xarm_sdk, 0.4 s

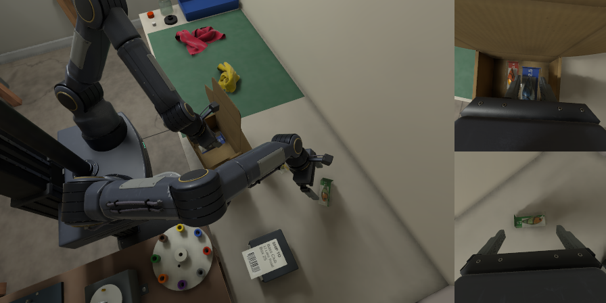R 715 -331 88, 49 -38 -79, -61 -79 0, 109. L 444 -67 125, 42 7 -91, 14 -99 -1, 38. Base. Camera 362 -491 820, 13 46 -88, 93 -36 -4
right.set_servo_cartesian([715.4, -331.3, 88.4, 180.0, -37.9, -37.7])
right.set_gripper_position(845)
left.set_servo_cartesian([444.4, -66.8, 125.3, -179.6, -25.1, 8.0])
left.set_gripper_position(297)
base.move(0.0, 0.0, 0.0)

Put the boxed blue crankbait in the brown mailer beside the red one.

left.set_servo_cartesian([458.3, -64.0, 86.6, -179.7, -25.1, 7.9])
left.set_gripper_position(282)
base.move(0.0, -0.1, 0.0)
